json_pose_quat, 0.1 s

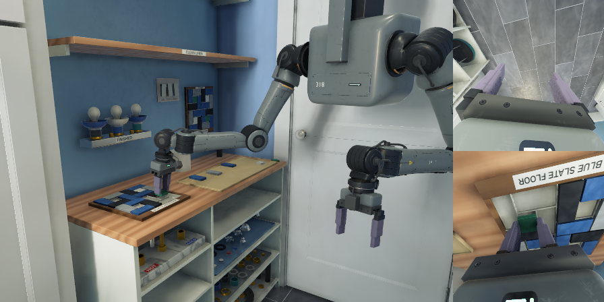R 513 -484 44, 5 -13 -99, 92 38 0, 36. L 268 218 55, 9 5 -99, 2 100 5, 94. Base. Camera 1032 674 465, -57 -79 -21, -81 59 0
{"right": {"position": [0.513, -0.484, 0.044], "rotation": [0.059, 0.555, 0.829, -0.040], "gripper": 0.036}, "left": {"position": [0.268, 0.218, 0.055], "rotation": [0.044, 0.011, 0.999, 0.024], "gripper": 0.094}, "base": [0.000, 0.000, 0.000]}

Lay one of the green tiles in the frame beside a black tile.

{"right": {"position": [0.513, -0.483, 0.038], "gripper": 0.026}, "left": {"position": [0.267, 0.218, 0.055]}}
